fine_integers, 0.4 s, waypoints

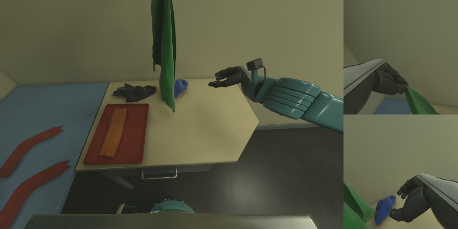R 511 -155 1091, 49 70 -53, 82 -58 0, 41, tips 16 19 125, 21 74 125, 4 75 125. L 581 27 1363, 47 11 -88, -64 -64 -42, 0, tips 14 -46 124, 23 -51 126, 4 -44 123. Base. Head 0 52. Camera 142 0 1360, 62 0 -78, 0 -100 0
51140,-15477,109119,-21411,-11101,-11882,4062,1554,1893,12462,2088,7437,12549,398,7473,12544,58103,2664,136285,-25387,11417,-5642,0,1436,-4619,12411,2304,-5074,12584,431,-4412,12293,0,0,0,5,8996

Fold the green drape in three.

51141,-15491,109090,-21424,-11111,-11874,4049,1551,1906,12462,2093,7455,12526,410,7544,12534,58116,2647,136297,-25383,11420,-5640,0,1796,-7080,11253,1843,-3063,11670,488,-3954,12027,9,-13,0,5,8985
